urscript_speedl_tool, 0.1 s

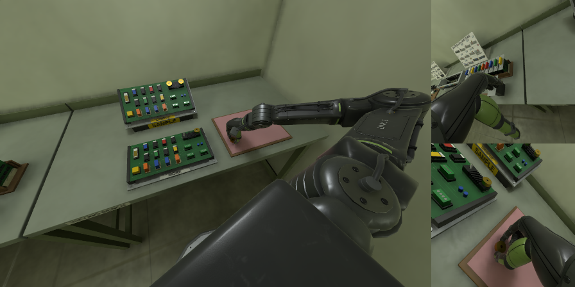R 80 504 440, 0 100 -1, -59 1 81, 12, tips 15 27 124, 15 65 126, 6 43 75, -10 40 66, -21 39 60. L -552 257 33, 1 100 0, 74 -1 -67, 96, tips 15 12 123, 21 -106 124, 4 -106 125, -13 -107 122, -28 -104 102. Base. Head -36 51. Camera 520, 0 77 63, 100 0 0

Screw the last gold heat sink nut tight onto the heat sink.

speedl(in_tool([0.006, 0.003, -0.012, 0.00, 0.00, 0.00]), a=5) # right
rq_move(255) # right
set_thumb([0.000, 0.037, -0.017]) # right
set_index([0.000, -0.041, -0.019]) # right
set_middle([0.007, 0.000, -0.025]) # right
set_ring([0.000, 0.000, -0.020]) # right
set_little([-0.003, 0.000, -0.020]) # right
speedl(in_tool([0.000, 0.000, 0.000, 0.00, 0.00, 0.00]), a=5) # left
rq_move(0) # left
set_thumb([0.000, 0.000, 0.000]) # left
set_index([0.000, 0.000, 0.000]) # left
set_middle([0.000, 0.000, 0.000]) # left
set_ring([0.000, 0.000, 0.000]) # left
set_little([0.000, 0.000, 0.000]) # left
set_base([0.000, 0.000, 0.00])
set_head([0.00, 0.00])
